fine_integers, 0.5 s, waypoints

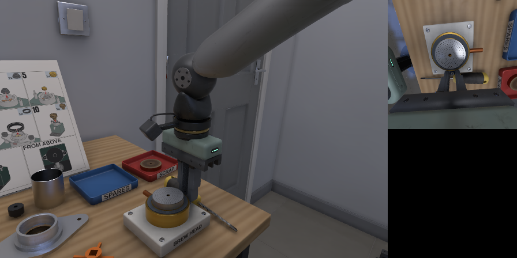R 435 116 49, 0 0 -100, 100 1 0, 13. Camera 134 433 323, 65 -70 -31, -72 -69 5
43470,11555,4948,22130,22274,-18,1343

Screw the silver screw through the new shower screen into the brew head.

43456,11554,5975,22034,22365,-7,0
